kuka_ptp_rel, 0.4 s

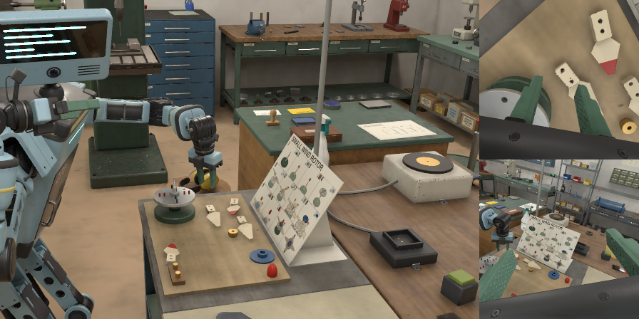R joints 48 69 58 121 -64 85 -17, 287 -408 548, 79 61 -7, 58 -70 42, 110. L joints 102 26 -78 90 -106 102 115, 542 140 120, 7 12 -99, 81 -59 -1, 41. Torso joints 449. Base. Camera 610 -1607 933, 2 92 -38, 100 -1 3

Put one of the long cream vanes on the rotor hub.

L: PTP_REL {A1 -3.00, A2 -1.66, A3 2.71, A4 -4.87, A5 0.39, A6 -0.51, A7 20.84}
